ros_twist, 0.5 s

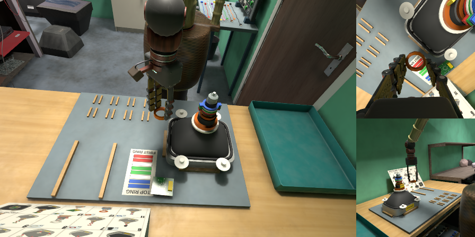R 639 31 975, 0 0 -100, 62 78 0, 46. Base. Camera 1040 96 1400, -66 -1 -75, -13 99 10

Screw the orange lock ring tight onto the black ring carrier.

twist: {linear: {x: 0.019, y: 0.113, z: 0.196}, angular: {x: 0.00, y: 0.00, z: 0.60}}
gripper: {position: 0.038}
cmd_vel: {linear: {x: 0.000, y: 0.000}, angular: {z: 0.000}}
